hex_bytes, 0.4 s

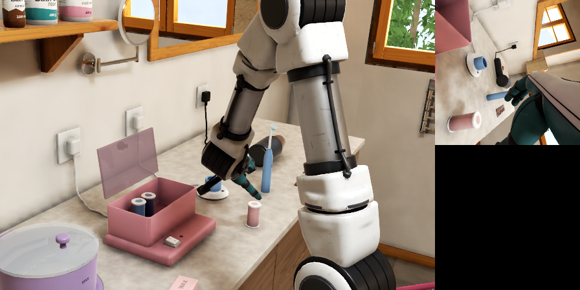R 109 489 1157, 58 72 38, -28 -26 92, 76, tips 15 1 124, 24 92 126, 6 92 125, -10 41 66. Camera 624, 2 32 95, 100 -6 0

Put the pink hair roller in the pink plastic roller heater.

8EB87296E74672068D34C800800800800800800800800800800800800
